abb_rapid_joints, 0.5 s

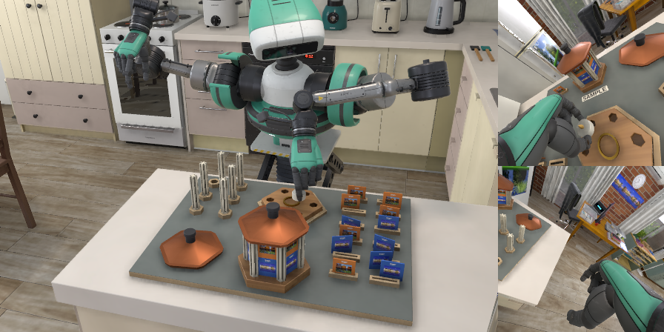R joints 143 81 -79 114 -83 103 -146, 398 -336 287, -1 0 -100, 100 0 -1, 40, tips 15 9 124, 15 85 125, 6 44 74, -10 40 66, -21 39 60. L joints -36 125 60 124 75 -82 90, 498 204 90, 0 1 -100, -91 -41 0, 17, tips 15 -24 124, 15 -68 126, 6 -45 64, -10 -41 58, -22 -41 52. Torso joints 186. Base. Camera 1479 558 718, -79 -40 -47, -43 90 -3
T_ROB_R: MoveAbsJ [142.7,81.1,-79.5,114.2,-82.9,103.5,-145.9], vmax, fine, tool0;
T_ROB_R: g_MoveTo 39.9;
T_ROB_R: Set_thumb [14.7,9.3,124.5];
T_ROB_R: Set_index [14.9,84.5,125.3];
T_ROB_R: Set_middle [6.0,43.8,74.0];
T_ROB_R: Set_ring [-9.7,40.4,66.1];
T_ROB_R: Set_little [-21.5,38.9,59.8];
T_ROB_L: MoveAbsJ [-36.0,125.2,59.7,123.8,75.3,-81.9,90.2], vmax, fine, tool0;
T_ROB_L: g_MoveTo 16.9;
T_ROB_L: Set_thumb [15.2,-24.3,124.2];
T_ROB_L: Set_index [15.3,-67.8,125.6];
T_ROB_L: Set_middle [6.3,-44.6,64.2];
T_ROB_L: Set_ring [-10.4,-41.3,57.8];
T_ROB_L: Set_little [-21.8,-41.4,52.3];
Set_torso [186.4];
Set_base [0.0,0.0,0.0];

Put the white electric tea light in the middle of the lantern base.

T_ROB_R: g_MoveTo 40.0;
T_ROB_R: Set_thumb [14.8,9.0,124.5];
T_ROB_R: Set_index [14.9,84.7,125.3];
T_ROB_R: Set_middle [6.0,43.9,73.6];
T_ROB_R: Set_ring [-9.7,40.4,66.2];
T_ROB_R: Set_little [-21.4,38.9,59.9];
T_ROB_L: MoveAbsJ [-37.1,128.8,59.2,129.4,74.6,-82.5,99.3], vmax, fine, tool0;
T_ROB_L: g_MoveTo 2.1;
T_ROB_L: Set_thumb [16.2,-33.1,122.5];
T_ROB_L: Set_index [16.3,-59.3,123.8];
T_ROB_L: Set_middle [6.3,-44.6,64.1];
T_ROB_L: Set_ring [-10.6,-41.4,57.7];
T_ROB_L: Set_little [-21.4,-41.4,52.1];
Set_base [0.0,0.1,0.0];
